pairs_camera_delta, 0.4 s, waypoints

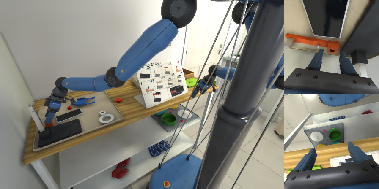R 418 -2 992, -17 66 73, -86 26 -44, 94. L -533 134 753, -48 86 15, 51 42 -75, 49. Base. Camera 538, -1 -87 -50

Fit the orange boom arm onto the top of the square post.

R: position x=+0 y=+0 z=+0 | L: position x=-4 y=+16 z=+6 rotation rx=+0.0 ry=+0.3 rz=+0.2 | base forward=+0 left=+0 turn_left=+0.0
